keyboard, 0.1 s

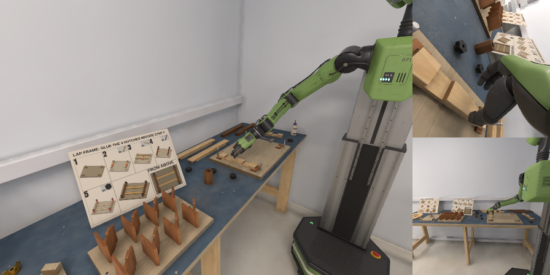R 168 488 953, -41 83 37, -73 -6 -69, 54, tips 15 12 124, 24 81 125, 6 81 125, -10 41 66. Base. Camera 567, -1 37 93, 100 3 0

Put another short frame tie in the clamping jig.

> r1 w1 q1 index 0 1 0
